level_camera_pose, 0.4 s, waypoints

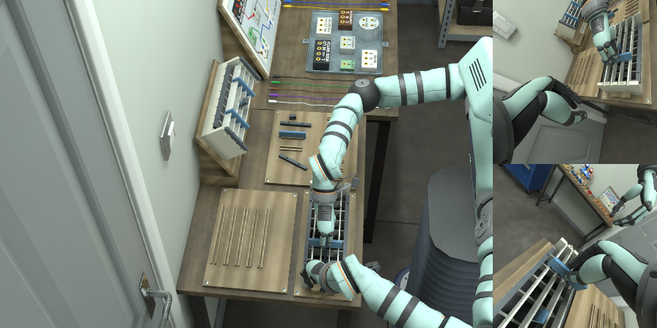R 123 1417 928, 3 100 -1, -14 0 -99, 2, tips 12 32 105, 18 47 106, 3 47 105. L 85 1335 751, 0 100 0, 67 0 -74, 14, tips 13 -26 104, 18 -53 106, 3 -53 106. Base. Camera 1523, -5 76 64, 100 6 0
R531854482503600499486500401002t500500500i500500500m500500500 L521834438500600500567500426014t500500500i500500500m500500500 B500500500

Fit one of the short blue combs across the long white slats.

R531855482503600499486500401000t500506498i500497499m500497499 L521834438500600500568500427014i500499500
